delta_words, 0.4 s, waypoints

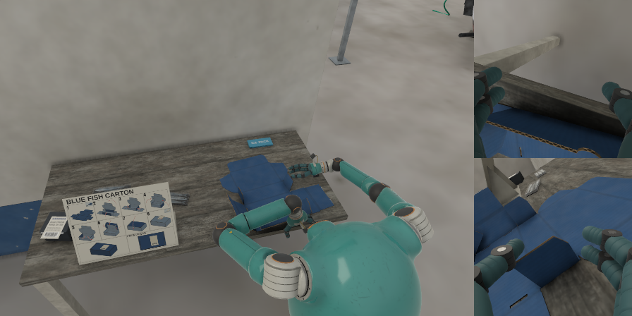R 310 1154 1108, -97 24 -4, 5 39 92, 61, tips 0 -40 146, 12 38 146, -12 39 147. L 306 1189 785, 29 95 12, -89 31 -33, 106, tips 0 62 146, 12 -61 147, -12 -61 147. Base. Camera 1236, 1 69 73, 100 -2 0

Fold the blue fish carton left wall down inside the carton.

R left 16 down 4 away 4 tipnear 10 cw 6 open 1t500500500i500500500m500500500 L down 1 tipaway 0 open 1t500500500i500500500m500500500 B500500500
